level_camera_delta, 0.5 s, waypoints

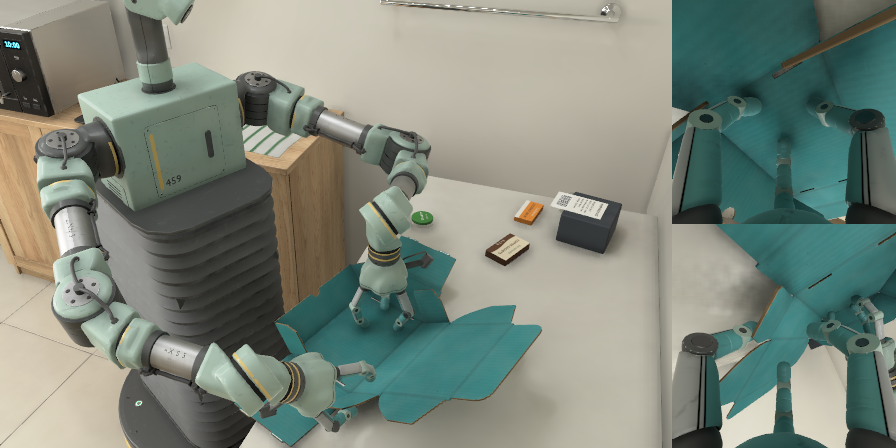R 4 785 673, 60 64 48, 8 -65 76, 56, tips 0 -37 147, 31 18 146, -31 18 146. L 71 831 890, 0 100 0, 76 0 -65, 56, tips 0 36 147, 31 -18 146, -31 -18 146. Base. Camera 848, -2 56 83, 100 3 0

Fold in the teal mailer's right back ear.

R536481573491501508499t500500500i500500500m500500500 L499512501500500500504t500500500i500500501m495497501 B500500500
